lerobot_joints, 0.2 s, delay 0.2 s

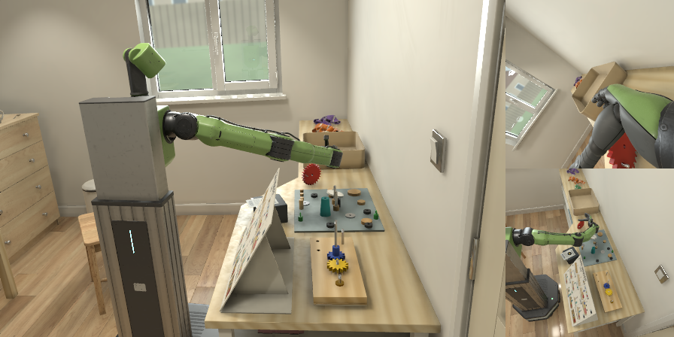R joints -16 77 55 52 165, 469 -589 171, 58 80 -14, 79 -60 -16, 96, tips 15 -19 120, 21 113 120, 4 113 122, -13 114 118. Torso joints 622. Base. Camera -1391 -736 737, 92 21 -32, 20 -98 -6
{"j1.pos": -16.3, "j2.pos": 76.7, "j3.pos": 54.9, "j4.pos": 51.9, "j5.pos": 165.3, "grip.pos": 100, "thumb_x.pos": 15.0, "thumb_y.pos": -18.9, "thumb_z.pos": 119.5, "index_x.pos": 21.2, "index_y.pos": 112.6, "index_z.pos": 120.0, "middle_x.pos": 3.8, "middle_y.pos": 113.2, "middle_z.pos": 121.7, "ring_x.pos": -12.5, "ring_y.pos": 114.1, "ring_z.pos": 117.9, "t1.pos": 621.8, "forward.pos": 0.0, "left.pos": 0.0, "turn_left.pos": 0.0}

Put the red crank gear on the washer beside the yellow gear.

{"j1.pos": -16.2, "j2.pos": 73.7, "j3.pos": 56.7, "j4.pos": 44.8, "j5.pos": 162.8, "grip.pos": 100, "thumb_x.pos": 15.0, "thumb_y.pos": -19.6, "thumb_z.pos": 118.9, "index_x.pos": 21.2, "index_y.pos": 112.7, "index_z.pos": 120.8, "middle_x.pos": 3.9, "middle_y.pos": 113.8, "middle_z.pos": 121.4, "ring_x.pos": -12.6, "ring_y.pos": 114.1, "ring_z.pos": 117.9, "t1.pos": 621.7, "forward.pos": 0.0, "left.pos": 0.0, "turn_left.pos": 0.0}
